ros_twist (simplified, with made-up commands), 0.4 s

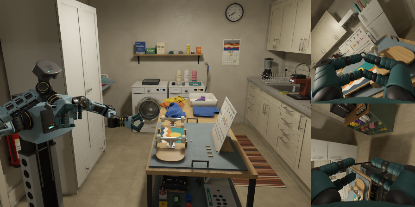R 539 -228 392, 79 0 -61, -57 -36 -74, 30, tips 19 -23 109, 19 23 109, -19 23 109, -19 -23 109. L 541 345 211, 92 39 0, 29 -69 -66, 3, tips 19 9 109, 19 -10 109, -19 -5 107, -19 6 107. Base. Camera 1279 -896 738, -45 85 -26, 89 46 -1

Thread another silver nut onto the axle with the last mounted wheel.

right_twist: {linear: {x: 0.002, y: 0.000, z: -0.001}, angular: {x: 0.00, y: 0.00, z: 0.00}}
right_gripper: {position: 0.030}
right_thumb: {thumb_x: 0.000, thumb_y: 0.000, thumb_z: 0.000}
right_index: {index_x: 0.000, index_y: 0.000, index_z: 0.000}
right_middle: {middle_x: 0.000, middle_y: 0.000, middle_z: 0.000}
right_ring: {ring_x: 0.000, ring_y: 0.000, ring_z: 0.000}
left_twist: {linear: {x: 0.024, y: 0.009, z: -0.055}, angular: {x: 0.00, y: 0.00, z: 0.00}}
left_gripper: {position: 0.000}
left_thumb: {thumb_x: 0.000, thumb_y: 0.000, thumb_z: 0.000}
left_index: {index_x: 0.000, index_y: 0.000, index_z: 0.000}
left_middle: {middle_x: 0.000, middle_y: 0.000, middle_z: 0.000}
left_ring: {ring_x: 0.000, ring_y: 0.000, ring_z: 0.000}
cmd_vel: {linear: {x: 0.000, y: 0.000}, angular: {z: 0.000}}
